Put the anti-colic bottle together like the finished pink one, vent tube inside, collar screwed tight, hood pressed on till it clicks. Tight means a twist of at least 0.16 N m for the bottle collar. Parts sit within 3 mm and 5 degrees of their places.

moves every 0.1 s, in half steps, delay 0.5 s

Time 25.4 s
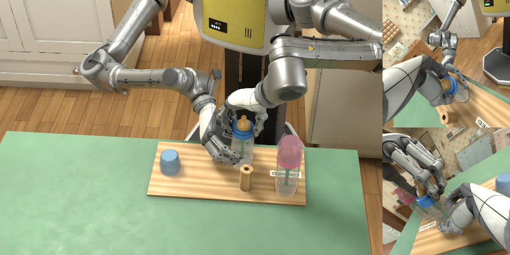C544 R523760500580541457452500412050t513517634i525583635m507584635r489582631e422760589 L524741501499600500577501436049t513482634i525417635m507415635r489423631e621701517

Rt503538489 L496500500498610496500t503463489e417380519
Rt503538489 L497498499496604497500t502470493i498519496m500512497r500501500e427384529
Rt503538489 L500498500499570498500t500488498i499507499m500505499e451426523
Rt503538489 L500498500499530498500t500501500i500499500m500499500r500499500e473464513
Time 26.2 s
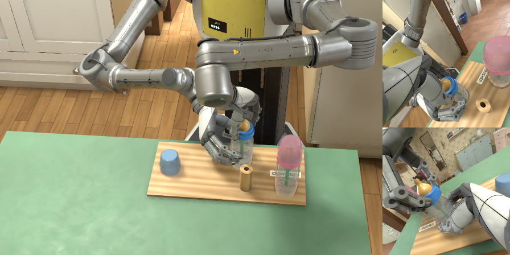C544 R522760500580541456452500412050t513517634i525584635m507584635r489582631e422760589 L524741499499600501434500425050t513482634i524417635m507415635r489424631e584684512

Rt503538489 L502498504500448500500t499506500i500494500m500494500r500491500
Rt503538489 L504500503500418500500t499508500i500492500m500491500r500488500e529498502
Rt503538489 L504498503500402500500t499505500i500494500m500494500r500486499
Rt503538489 L503496505501398502500i500498500m500498500r500492500
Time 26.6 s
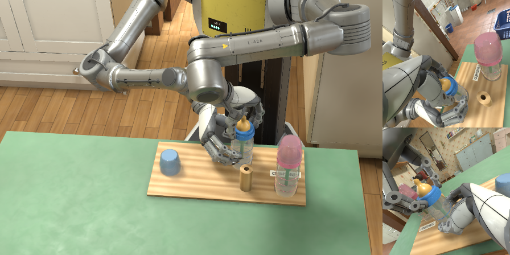C544 R523760500580541457452500412050t513517634i525584635m507584635r489582631e422760589 L524741499500600500425500433054t513484634i525415636m506413635r489422631e582678514

Rt503538489 L504496507501396502500m500502500r500497500
Rt503538489 L501496506501396502500m500503500e580492520
Rt503538489 L501496506499398503500t500499500r500501500
Rt503538489 L499496507499398503500e584482536
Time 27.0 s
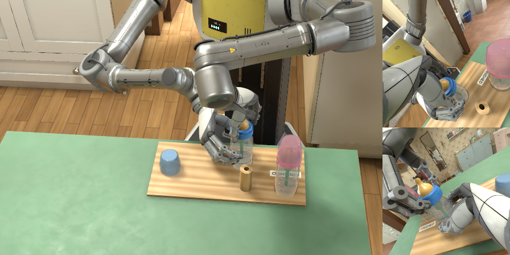C544 R523760500580541457452500412050t513517634i525583635m507584635r489582631e422760589 L524742499500600500454500411065t512490634i525409636m506407636r489414632e585677514

R499498503t503538489 L499496507499396503500
Rt503538490m499488498 L499496507499396503500e573472549
Rt503538489 L498496505499396503500
Rt503538489 L497496506499398503500e544456555
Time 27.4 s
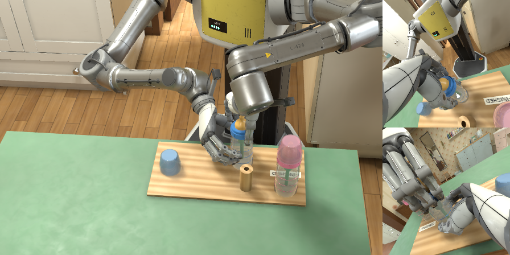C544 R523760500580541457452500412050t513517634i525583635m507584635r489582631e422760589 L525741500501600500527500404069t512492634i525407636m506406635r489406631e600675518

Rt503538489m500488497 L495496507499410503500
Rt503538489 L495496507497422504500e493430550
Rt503538489 L496498505496430502500e467414552
Rt503538489 L497496506498438501500e478446535
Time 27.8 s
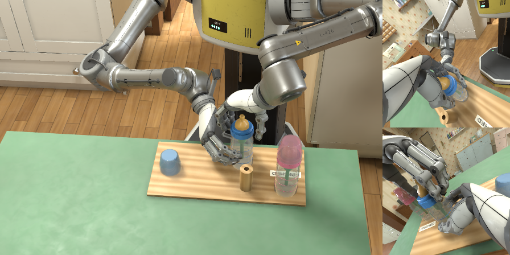C544 R523760500580541457452500412050t513517634i525583635m507584635r489582631e422760589 L525742500502600500586499449068t512491634i525407636m506407635r489406631e617670527

Rt503538489 L498496508498444501500e506498506
Rt503538489 L498500505498448501500e521532484
Rt503538489 L497500504498444501500e519544471
Rt502538489 L496498502498426501500e503548460
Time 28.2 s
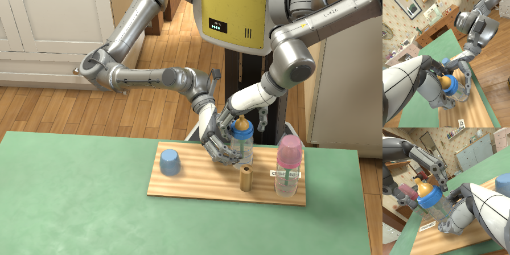C544 R523760500580541457452500412050t513517634i525583635m506584635r489582631e422760589 L524742501501600501599499514068t512491634i525407636m506407635r489407631e622659538

Rt502538489r501494499 L494496501498406501500t500499500i500501500m500502500r500502500e472534454
Rt502538489 L494496501498398501500t501496500i500504500m500505500r500505500
Rt502538489 L495498503500404500500i500504500m500505500r500505500
Rt502538489 L495498503499424498500t501496500i500504500m500505500r500505500
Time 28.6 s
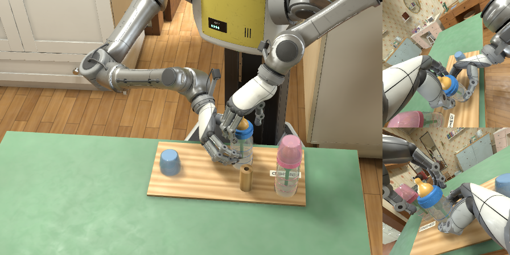C544 R523760501580541457452500412050t513517634i525583635m506584635r489582631e422760589 L524741501501600501584499554068t512491634i525407636m506407635r489407631e622655541

Rt502538489 L496498502499446498500t501496500i500505500m500505500r500505500
Rt502538489 L501498502499472498500t501496500i500505500m500505500r500505500
Rt502538489 Lt500501500i500505500m500505500r500505500
Rt502538489 Lt500501500i500505500m500501500r500505500
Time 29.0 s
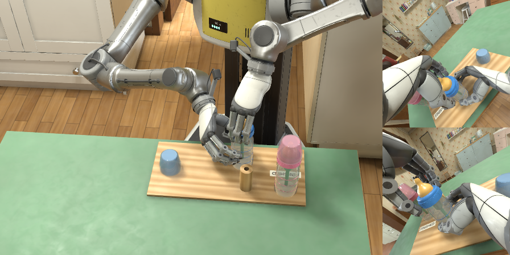C544 R523760500580541456452500412050t513517634i525583635m506584635r489582631e422760589 L523741501500600501544500590066t512490634i525408636m506409636r489408631e617660534

Rt502538489 Li500502500r500505500
Rt502538489 Lt501484498i500507499m500504499
Rt502538489 Lt503469494i499514497m500509497
Rt502538489 L497500504t504461490i498520495m500512496
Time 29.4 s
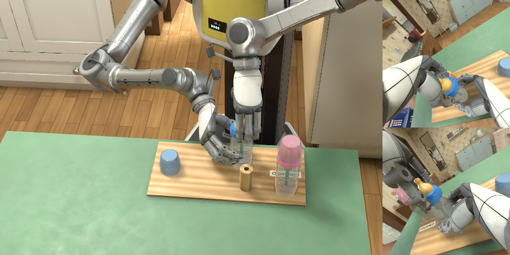C544 R522760500580541457452500412050t513517634i525583635m507584635r489582631e422760589 L523741500499600500494500600055t513486634i525415636m506415636r489415631e605655532

Rt502538489 Lt503464491m500512497
Rt502538489 Lt503463490i498522495m500514497r500502500
Rt502538489 Lt503463490
Rt503538489 Lt503463490
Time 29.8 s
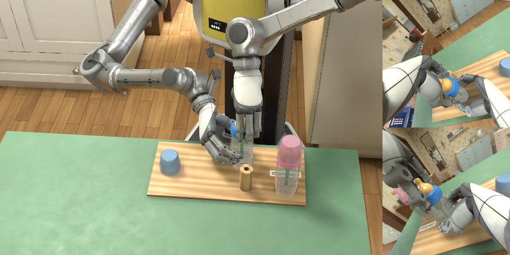C544 R523760501580541456452500412050t513517634i525583635m507584635r489582631e422760589 L523741500500600500494500600053t513486634i525417636m506416636r489421631e605655532

Rt503538489 Lt503463490i498522495
Rt503538489 L499500503500506500500t503463490
Rt503538489 L500500504500516500500t503463490
Rt503538489 L500500504500542500500t503463490e541520500
Rt503538489 L501500506500578500500t503463490
Rt503538489 L503500505500600500500t503463490
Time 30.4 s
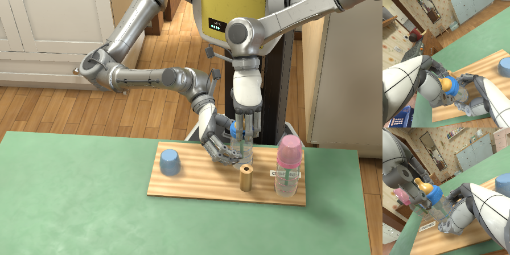C544 R523760500580541457452500412050t513517634i525583635m507584635r489582631e422760589 L523741501500600500494500600050t513483634i525417635m507417635r489424631e604655532

Rt503538489 L506502503501608502500t503463490
Rt503538489 L505502504501602502500t503463490
Rt503538490 L503500505501590502500t503463490
Rt503538490m500489498 L502500504501582502500t503463490e521526497
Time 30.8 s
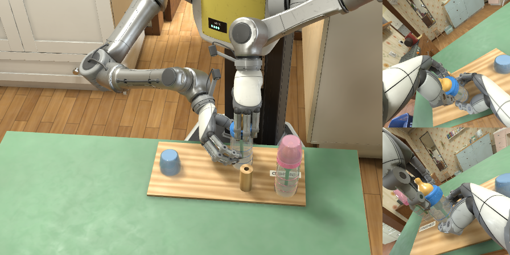C544 R522760501580541456452500412050t513517634i525583635m507584635r489582631e422760589 L522741501500600500509500600050t513483634i526417635m507417635r489424631e609657532

Rt503539489 L503500501501580502500t503463490e509534484
Rt503539489 L504502500500580500500t503463490e501544472
Rt503539489 L503500501502582499500t503463490e487554459
Rt503539489 L504500503502594499500t503463490m500515496
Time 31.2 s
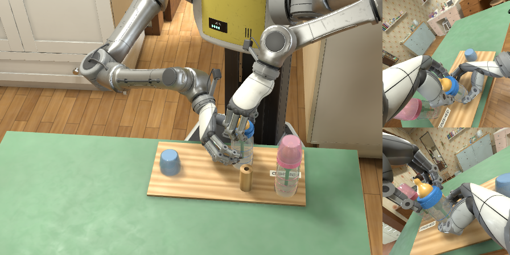C544 R523760501580541456452500412050t513516634i525583635m507584635r489582631e422760589 L523741501501600500574499567049t513483634i526417635m507417635r489424631e627666535

Rt503539489 L502502504502604499500t503464490i497523495
Rt503539489 L501500502502608499500t503464490
Rt503539489 L500500500504610498500t503464490
Rt503539489 L500502500504610498500t503464490e402528447
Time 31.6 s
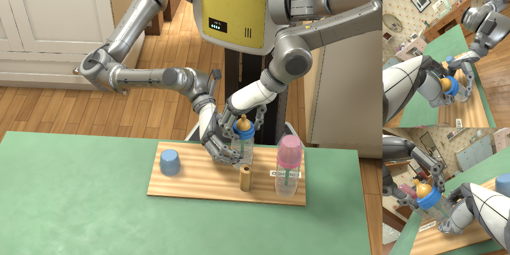C544 R523760501580541456452500412051t513516634i525583635m507584635r489582631e422760589 L524742501500600499599500514049t513483634i526417635m507417636r489424631e630673533

Rt503539489 L500502500501610497500t503464490
Rt503539489 L500500500500608496500t503464490e396520461
Rt503539489 L499502498500608496500t503464490e398508472
Rt503539489 L497502499498608496500t503464490
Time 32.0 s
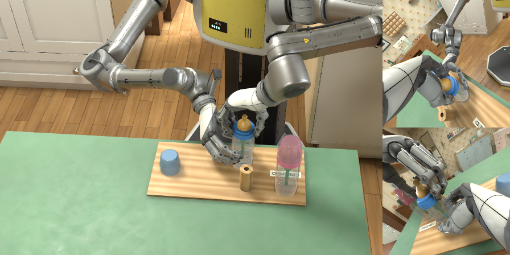C544 R523760500580541456452500412051t513516634i525583635m507584636r490582631e422760589 L524742501499600498583500445050t513482634i525417635m507417636r489424631e621682523

Rt503538489 L497500499498604496500t503464490e415500487
Rt503538489 L497502499498588496500t503464490e428480498
Rt503538489 L497500499498572496500t503464490e443464509
Rt503538489r500495499 L498500501498556496500t503464490e458466512
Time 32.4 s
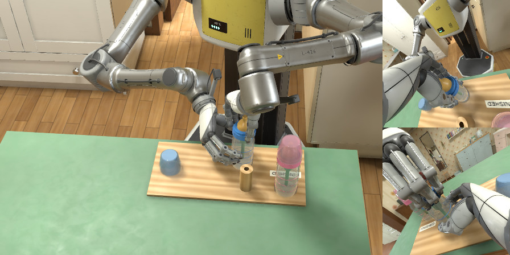C544 R523760500580541456452500412051t513516634i525583635m507584636r490582631e422760589 L525742500498600500518500402049t513482634i525417635m507416636r489424631e602687514

Rt503538489 L498500501499540498500t503464490e471474509
Rt503538489 L500500500499522498500t502464490
R500498504498496501500t503538489 Lt502464490
Rt503538489 Lt502464490
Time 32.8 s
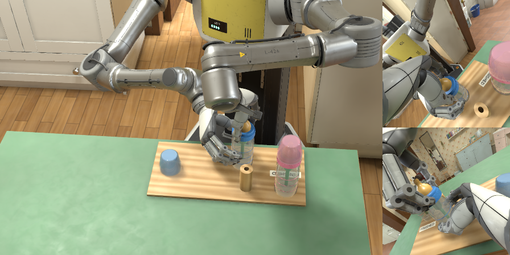C544 R523760500580541456452501412051t513517634i525583635m507584636r489582631e422760589 L524742500499600501449500414049t513482634i525417635m506416636r489424631e587685511

Rt503538489 Lt502464490
Rt503538489r500496500 L499498503500500500500t502464490
Rt503538489 Lt502464490
Rt503538489 Lt501464490
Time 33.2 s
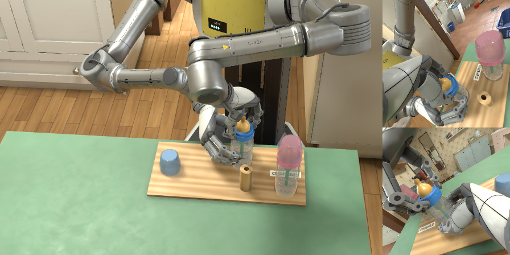C544 R522760500580541455451501413050t513517634i525583635m506584635r489582631e423760589 L524742499499600501427500432050t513482634i524416635m505416636r489424631e582679513

Rt503538489 Lt501464490
Rt503538489 L499498503500500500500t501464490
Rt503538489 Lt501464490
Rt503538489 Lt501464490
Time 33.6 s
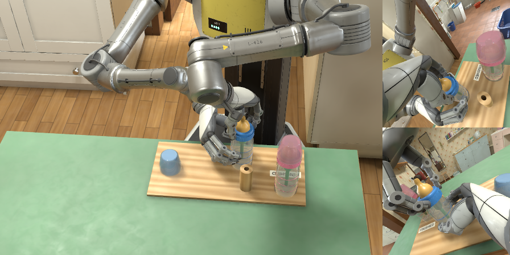C544 R522760500579541455451500413050t513517634i525583635m506584635r489582631e423760588 L523742499499600501428500430050t513482634i524416636m505416636r489424631e582679513

Rt503538489 Lt501464490
Rt503538489 Lt500469493i499520496m501513497
Rt503538489 L501498502499508498500t500487498i500509499m501505499
Rt502533492i498482497m500491498 L503500501497510499500t500501500i500499500m501500500e488494502
Rt501514498i499493499m500496499r500498500 Lm500499500r500499500
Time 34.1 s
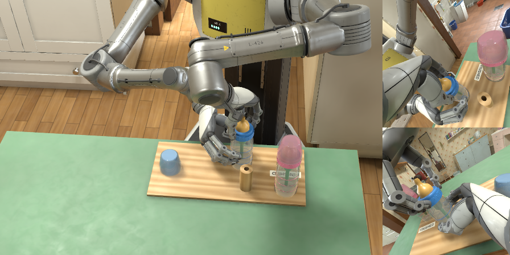C544 R522760500579541455451500413050t513517634i525583635m506584635r489582631e423760589 L523742500499600501430500429050t513482634i524417636m505416636r489424631e582679513

Rt500499500i501500500m500499500r500501500 Lt500501500r500498500
R500498504499498498500i501500500m500501500 L501498502499502498500i500499500m500500499r500498500
R500498504499500498500i500501500 Lt500502500i500498500m500499500r500497500
Rt500500499r500501500 L499498503500500500500t499506500i500494500m500495500r500493500
Rt500498500i500501500m500502500r500502500 L499498503500498500500t499508500i500492500m501491500r500487500
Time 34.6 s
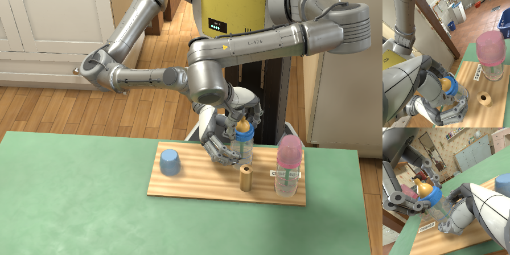C544 R522760500580541456451500413051t513517634i524584635m506584635r489582631e423760588 L524742499499600500428500431053t513484634i524415636m506414636r489424631e582678514

R497496504500498500500t499495500i500505500m500506500r500506500 L500488504t499508500i501491500m501490499r500485500
R496496505t499492500i500508500m500509500r500509500 L500472504i501495500m501495500
R485492510t499493500i500511500m500510500r500511500 L497442504t500502500i501499500m500499500e489470513
R475486516t499494500i500509500m500508500r500509500 L495416503500502500500m500501500e476434531
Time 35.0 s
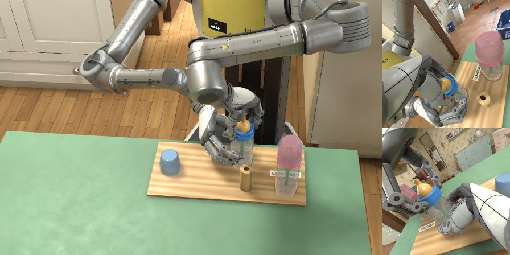C544 R523760500580540456452500412055t513514634i525586635m506586635r489583631e422760589 L524742499500600500427500432056t513485634i524413636m505413636r488420631e581678514

R453474531i500505500m500504500 L471416505e444422543
R433464544501498502500t500499500i500501500m500501500 L438438504499504498500e410438543
R422464557504498507500i500499500m500499500 L414488502e394482524
R423466568506498511500 L406538499497502499500e397522504
